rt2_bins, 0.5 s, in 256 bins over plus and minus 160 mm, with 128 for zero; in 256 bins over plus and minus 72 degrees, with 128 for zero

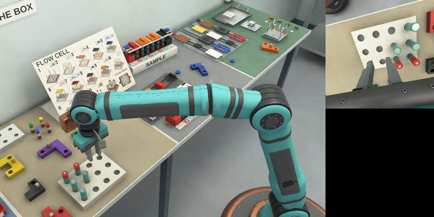R 460 667 131, 0 0 -100, -30 95 -1, 27. Camera -273 859 1030, 62 -39 -68, -51 -86 3

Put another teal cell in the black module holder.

0 122 148 113 128 128 128 193
